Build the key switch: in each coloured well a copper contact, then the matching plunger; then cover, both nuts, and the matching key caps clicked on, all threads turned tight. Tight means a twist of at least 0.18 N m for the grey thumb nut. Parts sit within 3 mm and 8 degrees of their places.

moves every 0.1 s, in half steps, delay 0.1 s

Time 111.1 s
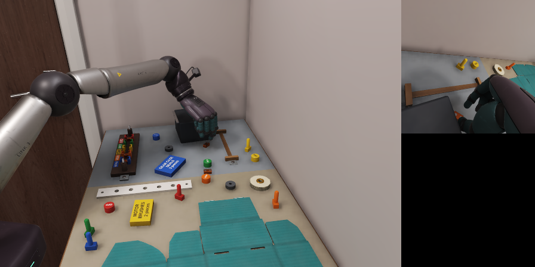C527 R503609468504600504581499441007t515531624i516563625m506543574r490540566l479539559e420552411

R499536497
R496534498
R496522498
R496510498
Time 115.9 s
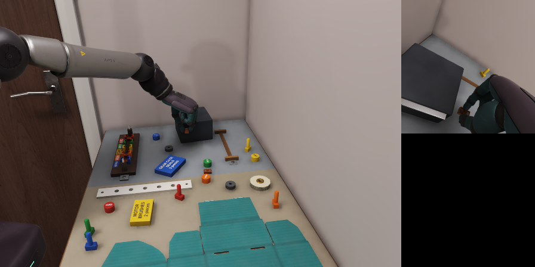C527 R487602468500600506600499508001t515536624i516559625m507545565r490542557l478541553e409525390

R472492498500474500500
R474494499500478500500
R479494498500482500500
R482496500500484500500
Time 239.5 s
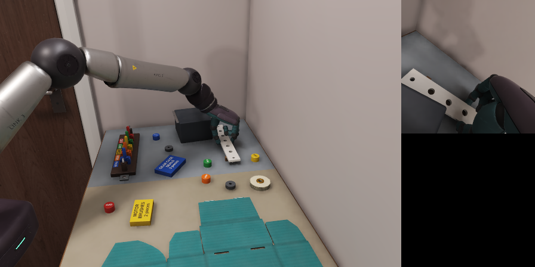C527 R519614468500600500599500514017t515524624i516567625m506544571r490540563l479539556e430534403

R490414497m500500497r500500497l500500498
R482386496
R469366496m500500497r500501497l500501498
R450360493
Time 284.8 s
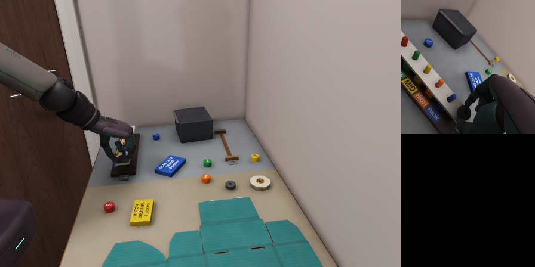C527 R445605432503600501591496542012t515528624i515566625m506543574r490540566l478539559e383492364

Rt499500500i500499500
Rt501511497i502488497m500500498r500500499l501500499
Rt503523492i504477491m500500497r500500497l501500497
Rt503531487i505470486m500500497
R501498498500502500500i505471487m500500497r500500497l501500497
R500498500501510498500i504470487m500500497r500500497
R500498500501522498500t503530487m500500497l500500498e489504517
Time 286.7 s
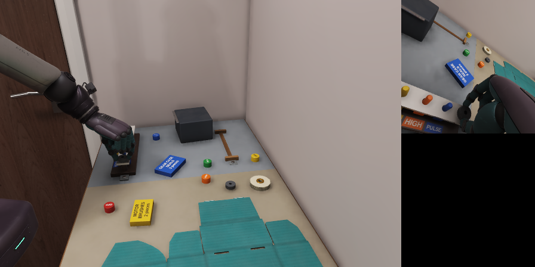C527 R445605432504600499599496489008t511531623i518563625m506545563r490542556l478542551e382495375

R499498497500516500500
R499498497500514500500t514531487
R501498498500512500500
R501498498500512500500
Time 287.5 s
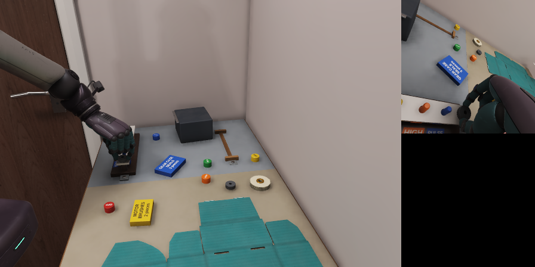C527 R445605432504600499597496474009t512530624i518563625m506545562r490543556l478542550e383496378

R498498499500498500500t515532486
hold
R498498499500506500500
R500498500500516500500
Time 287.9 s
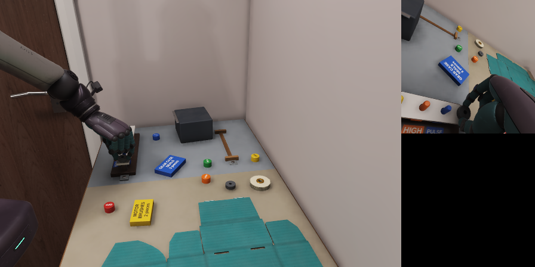C527 R445605432504600499597496477009t514530624i518563625m506545562r490543556l478542550e383496377

R500500500500520500500
R500500500500516500500
Rt515532486
hold
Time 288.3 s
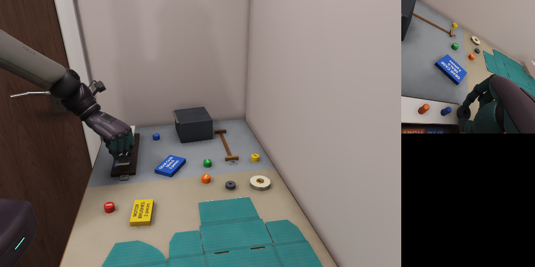C527 R445605432504600498595496470009t514530624i518563625m506545562r490543556l478542550e383497379

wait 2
Rt509517495i500484495
Rt501500500i500499500
Rt500498500i500502500
Rt501496500i501504500
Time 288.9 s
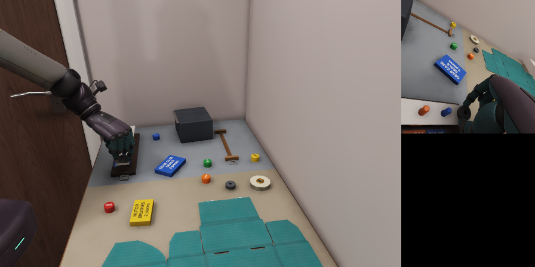C527 R445605432504600498595496469010t513529624i518564625m506545562r490543556l478542550e383497380

Rt501497500
hold
R499498497t501497500i499501500m500499504r500498504l500499503
Rt501498500i498501500m500499506
Ri497501500m500500507r500498507l501498506
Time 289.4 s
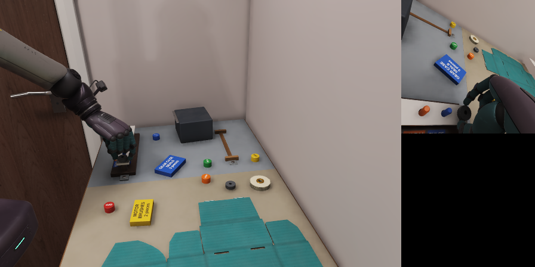C527 R445605432504600498595496468017t514525624i519568625m506544563r490543557l478541551e383497380

R499498497m500500506l501499503
Rm500500505
Ri499501500m500500502r500500502l500500502
Rm500500502r500500502
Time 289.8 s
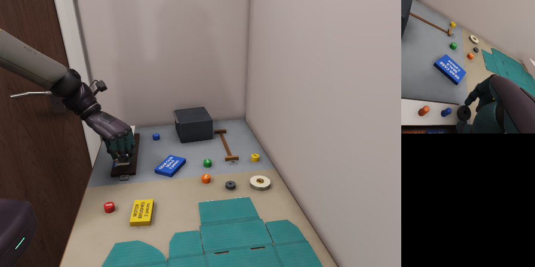C527 R445605432504600498595496468018t515523624i516569625m506544571r490541563l479540556e383497380

hold
Rr500500502l500500502
Rm500500501
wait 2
R499490497t500498500i500502500
R499480497
R498468499
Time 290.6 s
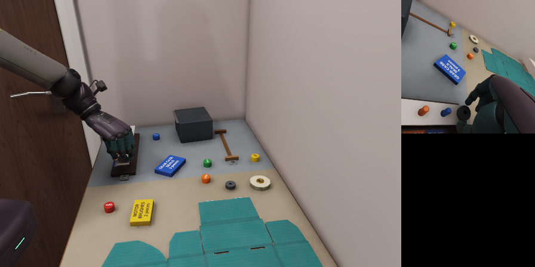C527 R445604432504600498595496468019t515523624i515571626m507543574r490540566l478539559e383497379

R504460497
R526454493
R554452484502500501500
R590460475502498501500
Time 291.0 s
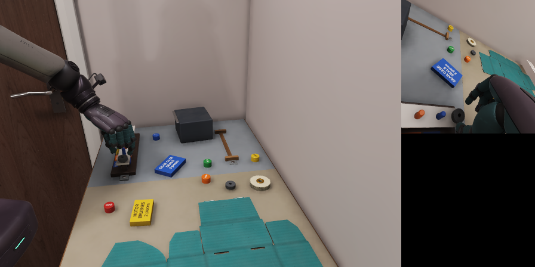C527 R446599431504600498595496468021t514522624i515572626m507544574r490540566l478539559e383495376

R616470467
R634478463502498501500
R640486459502498501500
R643494458502496501500
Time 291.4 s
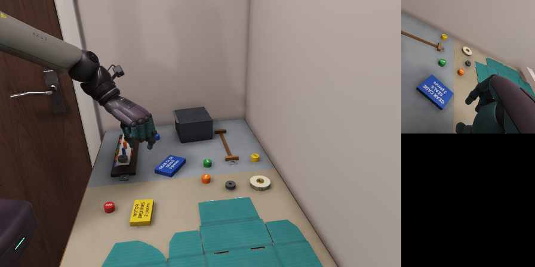C527 R463593427503600499595497469021t514522624i515572626m507544574r490540566l478539559e387495375

R643500456
R643508458500496500500
R641514457
R640524459502498501500
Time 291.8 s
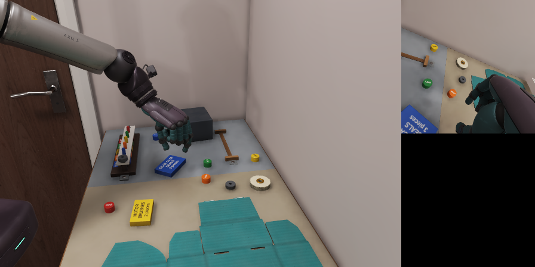C527 R486593421501600499596498471021t514522624i515572626m507544574r490540566l478539559e397498379

R635534459502498501500
R619548465502496501500
R599556470
R566558479
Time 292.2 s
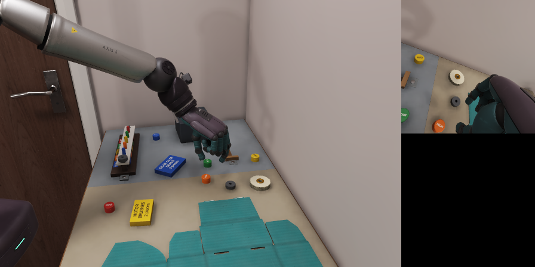C527 R509598415500600500596500472021t515522624i515572626m507544574r490540566l478539559e411505383

R537552487
R517534493
R506518496500500500500
hold
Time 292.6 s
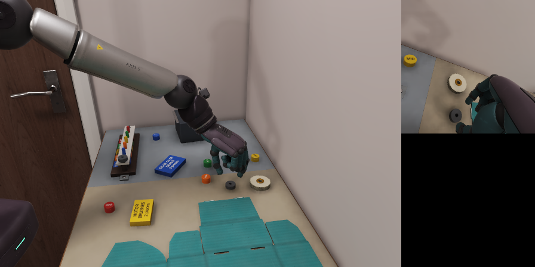C527 R517607412500600500596500473021t515522624i515572626m507544574r490540566l478539559e419511386

hold
hold
R496498498
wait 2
R496498498
hold
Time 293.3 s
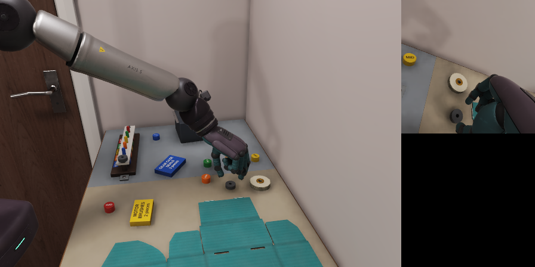C527 R518608412500600500596500473021t515522624i515572626m507544574r490540566l478539559e420511386

R496496498
R496496498
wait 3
R498516499
R498530499
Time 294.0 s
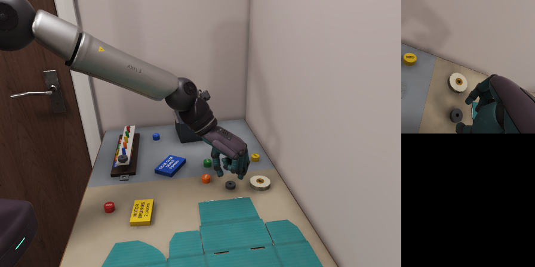C527 R517608412500600500596500473021t515522624i515572626m507544574r490540566l478539559e420511386

R498536499
R498528499
R498522499
R496518498
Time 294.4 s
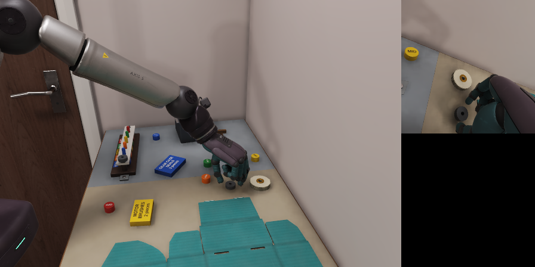C527 R518613412500600500596500473021t515522624i515572626m507544574r490540566l478539559e421513388

hold
R498506499
hold
hold
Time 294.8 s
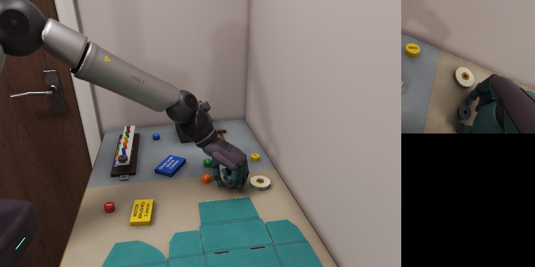C527 R517615412500600500596500473021t515522624i515572626m507544574r490540566l478539559e422514389

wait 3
Rt501505500i500495500
hold
Ri500495500
Rt500504500i500494500
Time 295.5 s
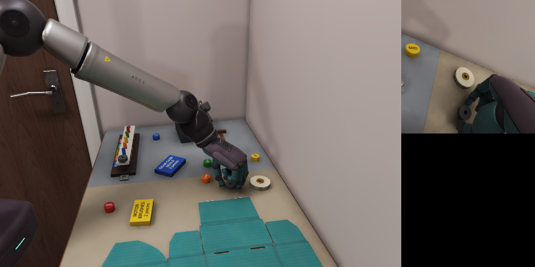C527 R518615412500600500596500473015t515526624i515568626m507544574r490540566l478539559e422514389

Ri500494500
Rt499503500i500494500
Rt500502499i500496498r500500499
Rt501508498i501492497m500500498r500500497l501500498
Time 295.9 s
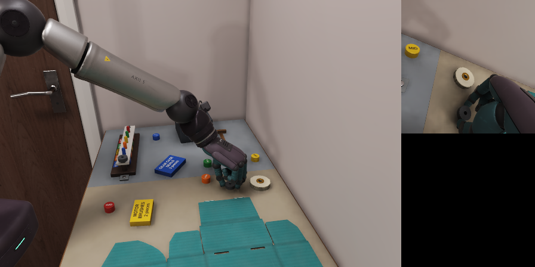C527 R518615412500600500596500473012t515527624i515565626m507544574r490540566l478539559e422514389

Rt501513497i502488496m500500497
Rt501513497m500500497r500500497l501500497
R496490498t501513497i502488497m500500497r500500497
R496480498m500500497l500500498
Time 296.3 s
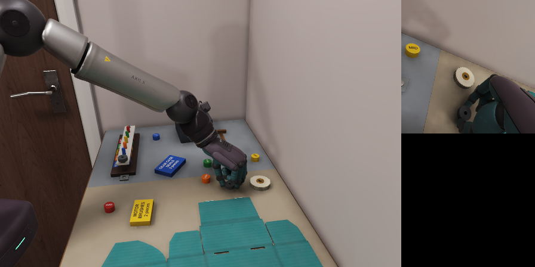C527 R517615412500600500596500473010t515528624i515563625m507544571r491540563l479539557e422514389

R491460505500494500500m500500497r499500497l500500498
R479438516500488500500
R455424538500478500500m500500497r500500497l500501498
R427424563500472500500
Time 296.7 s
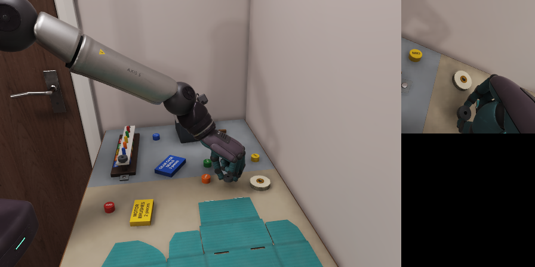C527 R516609414500600500597500477010t515528624i515563626m507544568r490540560l479540554e420511387

R406434583500466500500m500500497r500501498l500501498
R393448597500464500500
R387460601500464500500m500500497r500501498l500501498
R383470603500464500500
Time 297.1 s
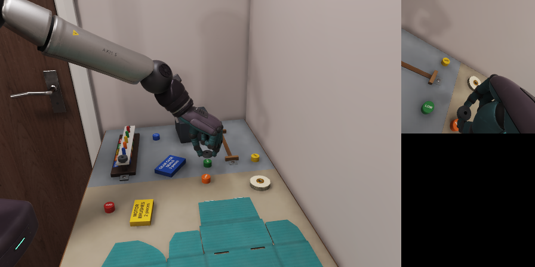C527 R501599427500600500600500495010t515528624i515563626m507544565r490541557l478541552e410504383

R383476603500464500500
R382482605502462501500m500501499r499502499
R382488605502462501500
R382492605502464501500
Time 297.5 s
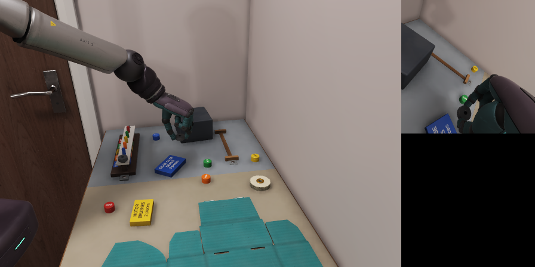C527 R483595445500600500599500516011t515528624i515563626m507545562r490542556l478542551e402501382

R381498604500464500500
R380500606500464500500
R380504606500464500500
R382508605500462500500
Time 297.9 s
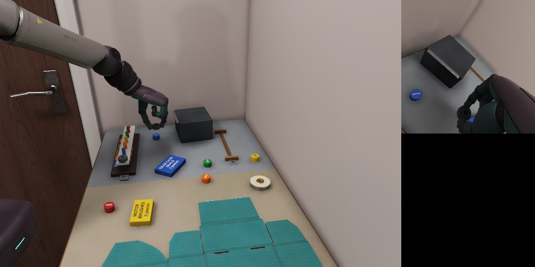C527 R466595460500600500594500533011t515528624i515563626m507545562r490543556l478542551e397500384

R387514601502464501500
R395520593502466501500
R412524577502472501500
R434528559500478500500
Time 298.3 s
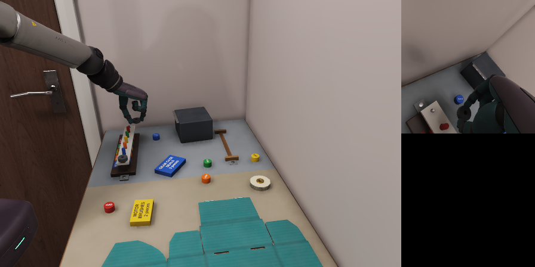C527 R445597479500600500584500554011t515528624i515563626m507545562r490543556l478542551e394502389

R458524537500484500500
R476516517
R490506506
hold
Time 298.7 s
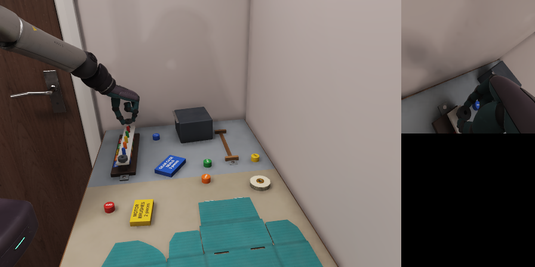C527 R438601485500600500579500561011t515528624i515563626m507545562r490543556l478542551e393505393

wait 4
R502500496
hold
hold
hold
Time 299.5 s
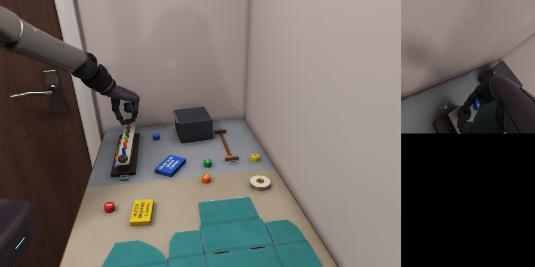C527 R438601485500600500579500561011t515528624i515563626m507545562r490543556l478542551e393505393

R501498498
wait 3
R498500499
R498504499
R498506499
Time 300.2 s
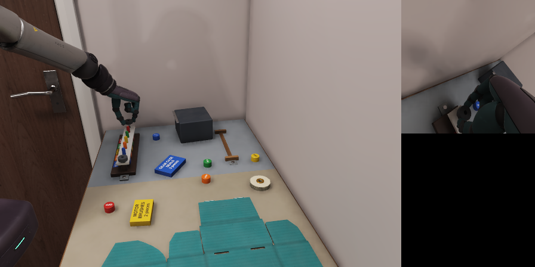C527 R439602485500600500579500561011t515528624i515563626m507545562r490543556l478542551e393505393

R500508500t502513496
R501510498
R499510497
R499508497
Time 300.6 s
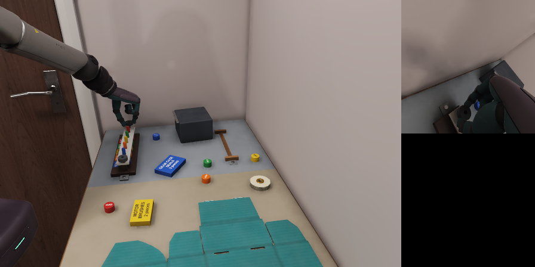C527 R439603485500600500579500561010t516529624i515564626m507545562r490543556l478542551e393506394

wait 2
Rt500509498i501491498
Rt500503499i500497499
Rt500499500i500501500
Rt500497500i500503500
Rt500496500i500505500
hold
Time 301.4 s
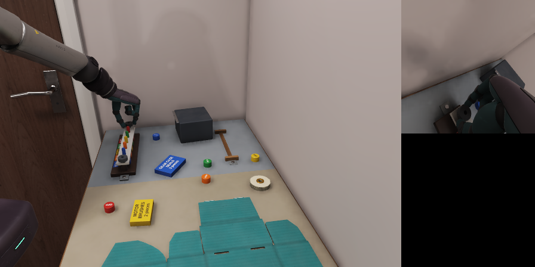C527 R439604485500600500579500561014t516526624i515565626m507545562r490543556l478542551e393506395

Rt500499500i500504500m500499503r500499502l500499501
Ri500502500m500499506r501497503l501497503
R499498497502502501500t499501500m499500507r500498506l501498505
R500498496514514509500t499500500m499500506r500499504
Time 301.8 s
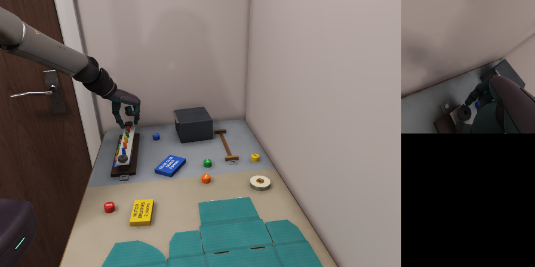C527 R439604485500600500579500561018t516524624i515570626m507544565r490541557l478540552e393506395

R502498492527526518500m500500502l500500502
R503498490540534524500m500500502r500500502l500500502
R504500487543534525500i500499500m500500502
R509500478533526518500r500500502
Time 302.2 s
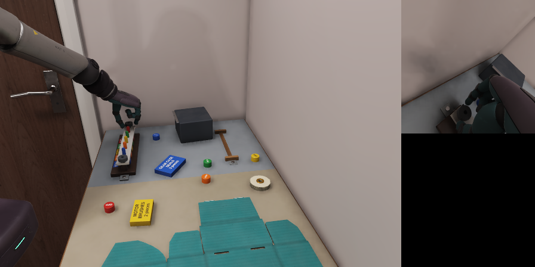C527 R439604485493599512586500552018t515524624i515571626m506544570r490540562l478539556e392505393

R518500473m500500502r500500502l501500502
R530498479m500500502r500500502
R537500491m500500502r500500502
R522498506l500500501
